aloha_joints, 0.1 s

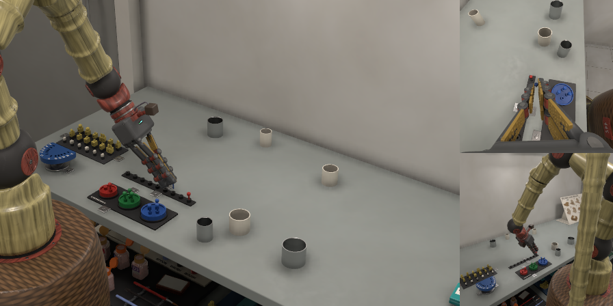R joints -15 -13 65 98 -53 47 -44, 447 -59 72, 11 -58 -81, -98 -20 0, 8. Torso joints 228. Base. Camera -763 -1096 1063, 71 50 -50, 58 -82 0
[-0.255, -0.227, 1.127, 1.711, -0.930, 0.822, -0.761, 0.06, 0.228, 0.000, 0.000, 0.000]

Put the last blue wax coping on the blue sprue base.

[-0.277, -0.205, 1.113, 1.702, -0.817, 0.907, -0.679, 0.06, 0.228, 0.000, 0.000, 0.000]
